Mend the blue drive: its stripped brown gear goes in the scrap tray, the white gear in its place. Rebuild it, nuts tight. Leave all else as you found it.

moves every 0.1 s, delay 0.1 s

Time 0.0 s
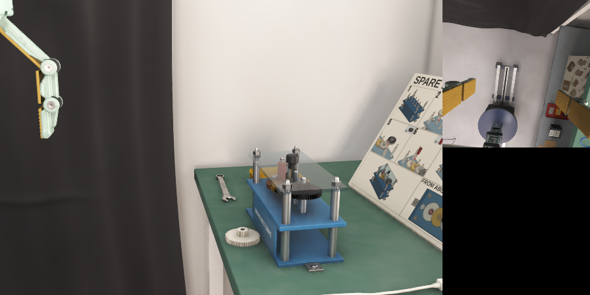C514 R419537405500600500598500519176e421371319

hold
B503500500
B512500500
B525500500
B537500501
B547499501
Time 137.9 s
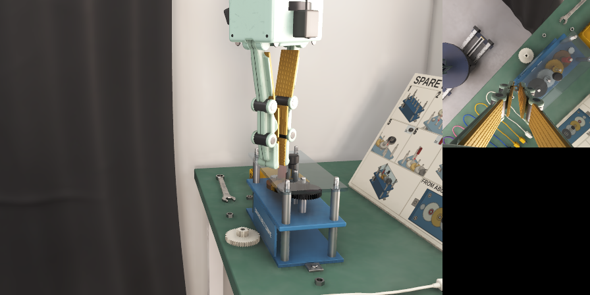C514 R521545424500600500579500561012e474372361

R490500502500542500500
R491499502500542500500
R492500502500541501500
R493502502500541501500
R494505501500541501500
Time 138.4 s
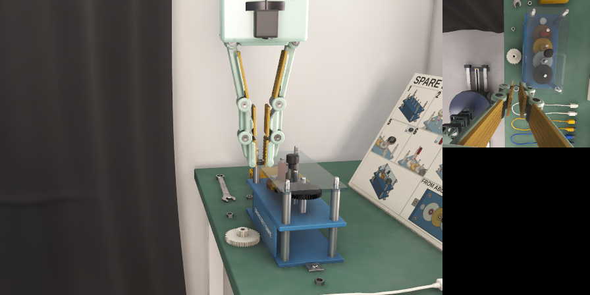C514 R517546425500600500600500491012e472372362

R495516501500542500500
R496529501500541500500
R497541501500542500500
R498547500500542500500
R499548500501541500500
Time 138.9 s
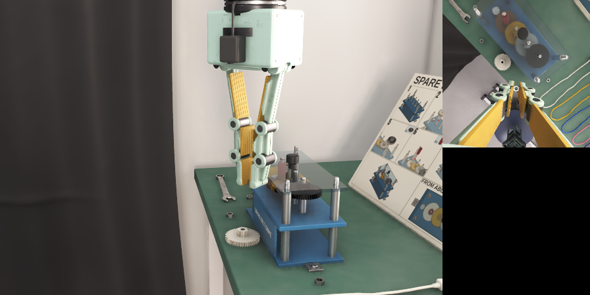C514 R514559425499600499566500425012e476380371

R499547500501539499500
R500545500501530499500
R500541500501518499500
R500531500501508499500
R500520500
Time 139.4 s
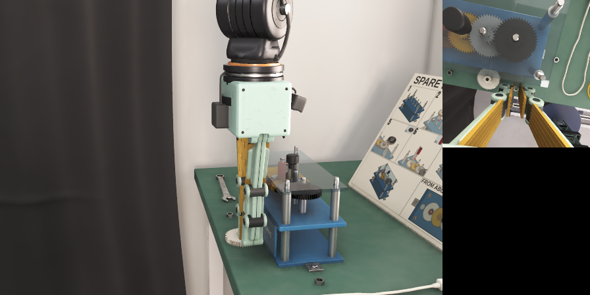C514 R514582425499600499519499402012e484394381

R500510500
R500506499500501500512
R499503499500501500500
R500501500
hold
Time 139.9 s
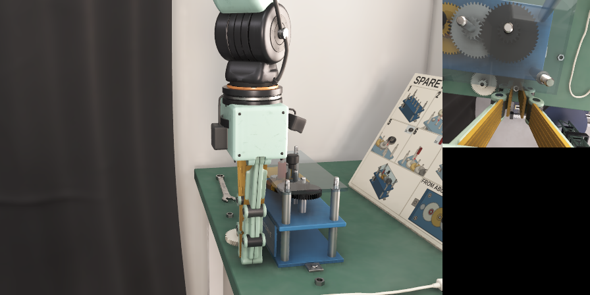C514 R514586425500600500518500402019e484396382

hold
hold
R500493500
R500484500
R500469500
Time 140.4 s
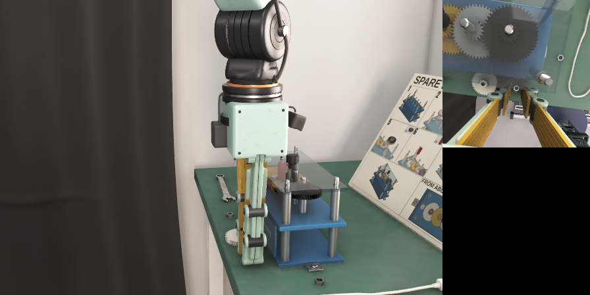C514 R514583425500600500518500402024e483394381

R500458500
R500452500
R500451500
R501452501
R503452503499500501510
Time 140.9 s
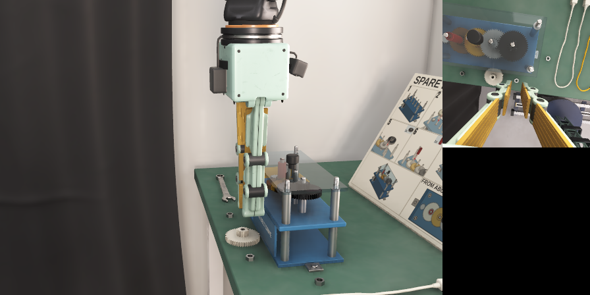C514 R514560425501600501518501402024e475378369

R508453509
R514457517
R522469526
R528483534
R531494537
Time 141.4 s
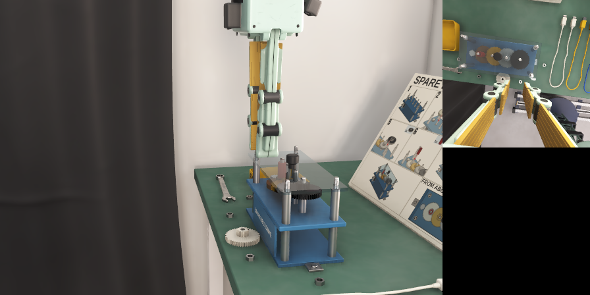C514 R522541435500600500518500402034e474375366

R529500536
R525503529
R519508522
R510517512
R505526506
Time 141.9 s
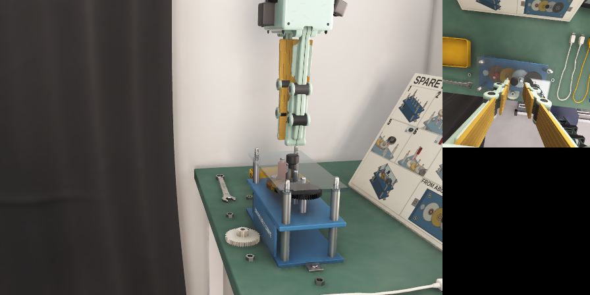C514 R533543448499600499518499402034e481385374

R502527502
R500519501
R499510500
R500507500
hold
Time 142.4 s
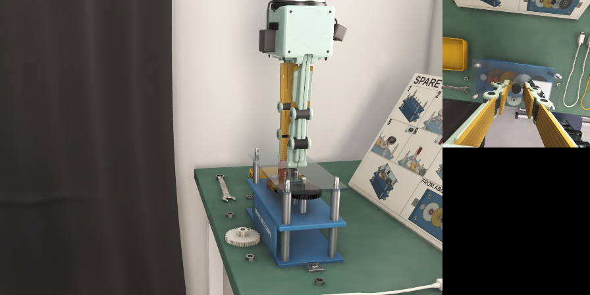C514 R533553449500600500518500402034e483390377

hold
hold
R500500500500500500466
hold
hold
hold
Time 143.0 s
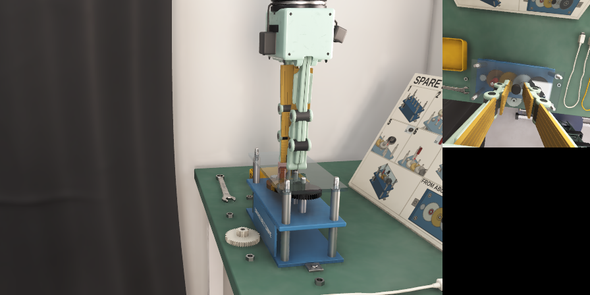C514 R534553449500600500518500402022e483390377

hold
hold
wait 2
R500493500
R500485500
R500474500
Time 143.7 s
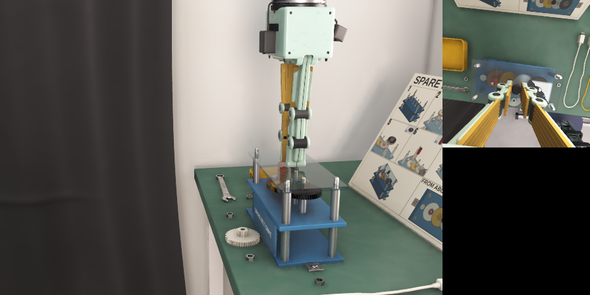C514 R534550449500600500518500402020e482388376

R500470500
R504475499
R510485497
R520495495
R529498492
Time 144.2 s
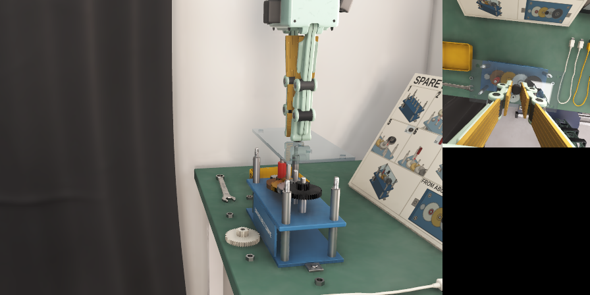C514 R538540448500600500518500402020e482384372

R538500490
R544501488
R546503487
R545508487
R540522489
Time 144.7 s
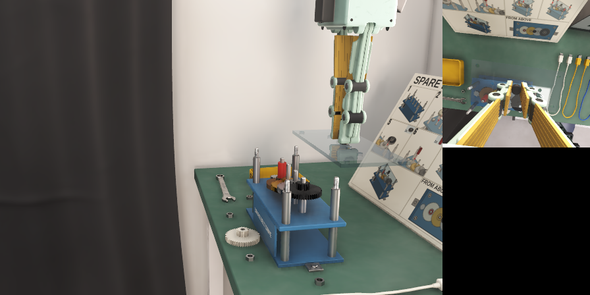C514 R559542442498600500518500402020e495391370

R532535492
R521545495
R512547497
R504548498
R501548499
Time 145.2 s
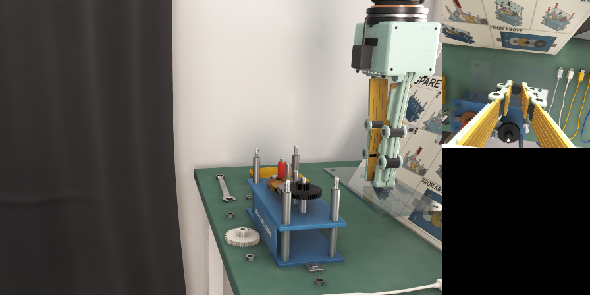C514 R570563439499600499518500402020e506405374

R499546500
R499541501
R499531501
R499520500
R499510500501500499500
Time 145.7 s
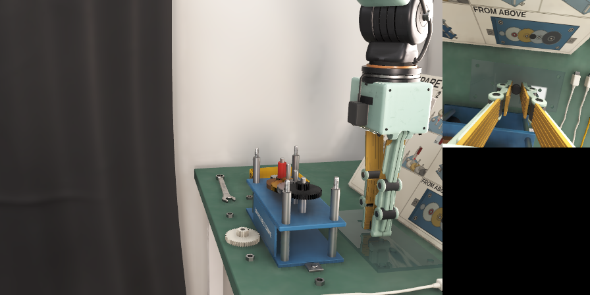C514 R570582440499600499518500402020e510416379

R499506500501500499513
hold
hold
hold
hold
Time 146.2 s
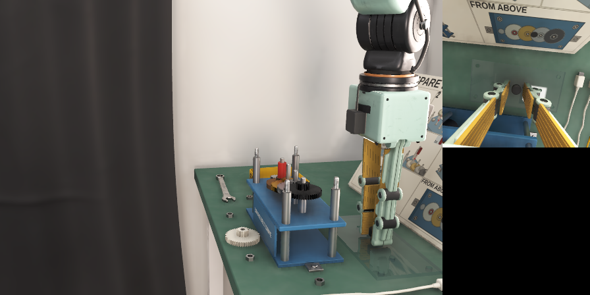C514 R569584440500600500518500402033e510416379

hold
R500492499
R500482500500499500500
R500467500500494500500
R499458500500488500496
R493453499499476501500
R486452498499466501500
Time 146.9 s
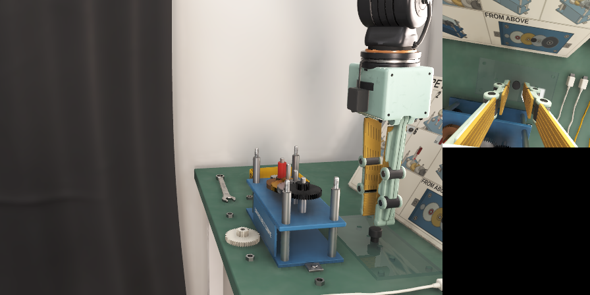C514 R569569439501600501530501404031e505405374

R477452497499461500500
R469453495499461500500
R461459494499461501500
R456469494498460501500
R456482493498460501500
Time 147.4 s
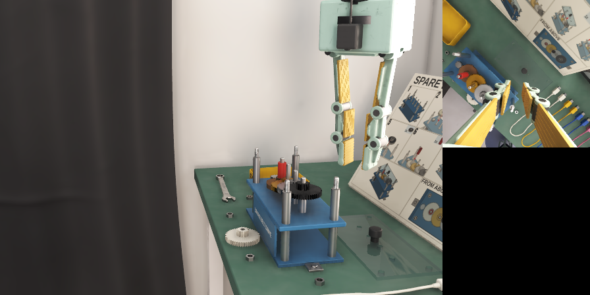C514 R554547437501600501584500445029e490386367

R458493494498460501500
R467506495498462502500
R475514497498464502500
R485525498499474502500
R493533499499486502500
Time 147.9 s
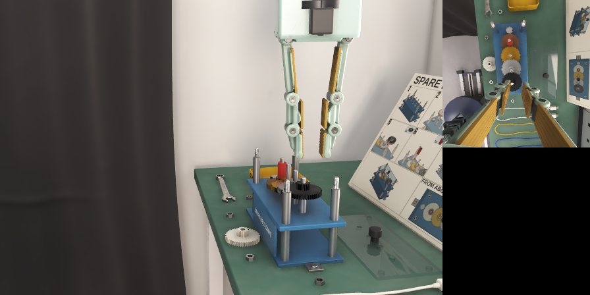C514 R537547434501600500599499511029e483381368

R499530499
R500520500500499501500
R499510499
R500506500501500500470
hold
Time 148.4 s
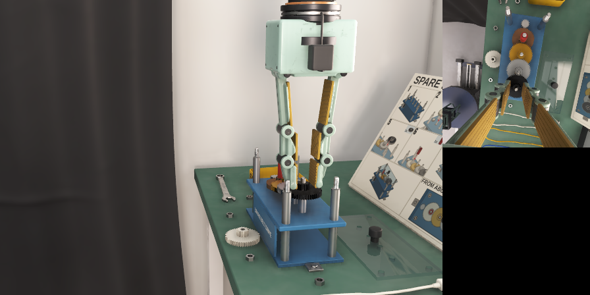C514 R536558434500600500598500518029e486387372

hold
hold
hold
hold
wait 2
R500493500
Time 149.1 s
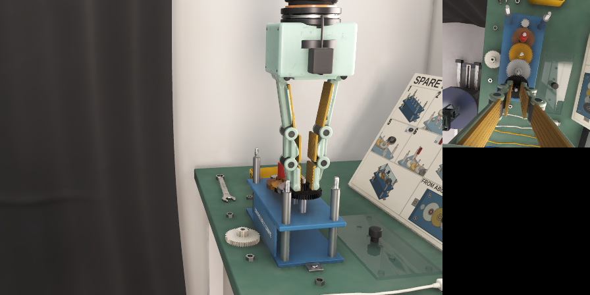C514 R536558434500600500598500518018e486387371

R500485500
R500475500
R499470499
R497468495
R493470488
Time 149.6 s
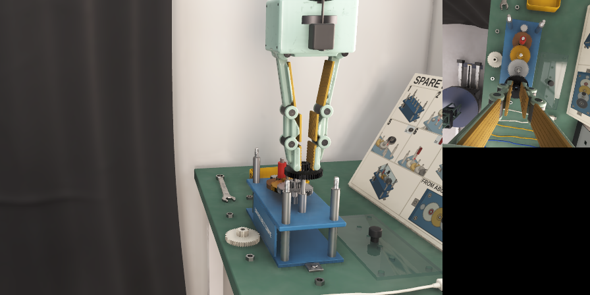C514 R536546433500600501598500518018e482380366

R486480476
R479492466
R474501458
R473507456
R477519462498500501500
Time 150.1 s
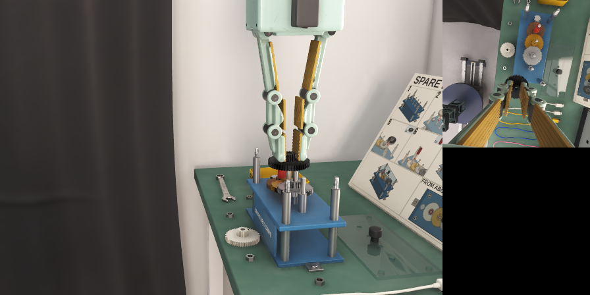C514 R525543416501600502598499518018e475369355

R483533472
R490544484
R496546493
R499547498
R500547499
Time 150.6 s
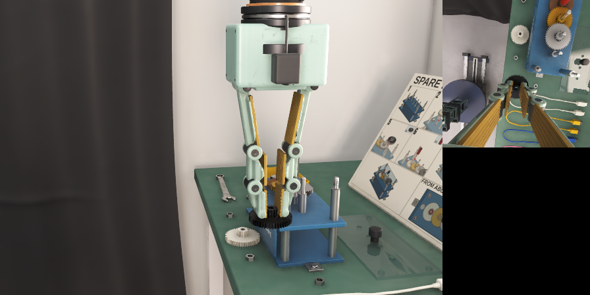C514 R521564408499600499598501518018e483377362

R500545500
R500540500
R500530500
R499519500
R499509499
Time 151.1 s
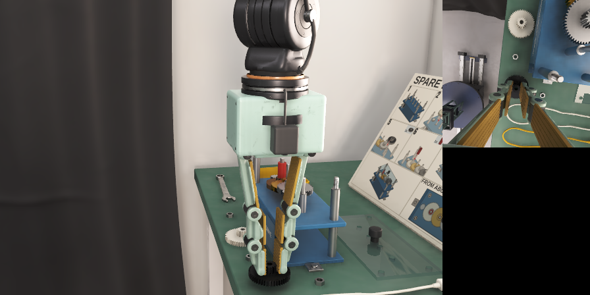C514 R520582407500600500598500518018e490390372

R500506500500500500511
R500502500500500500500
hold
hold
hold
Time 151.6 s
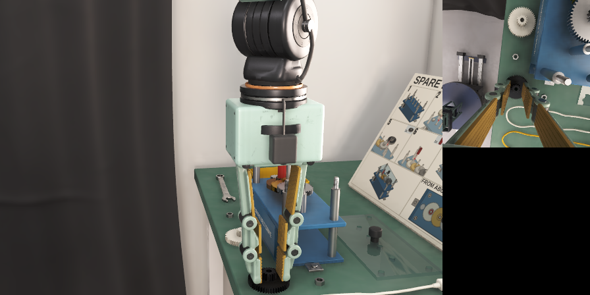C514 R520584408500600500598500518029e491391372

hold
R500492500
R500482500
R500468499
R500459500
R500453500
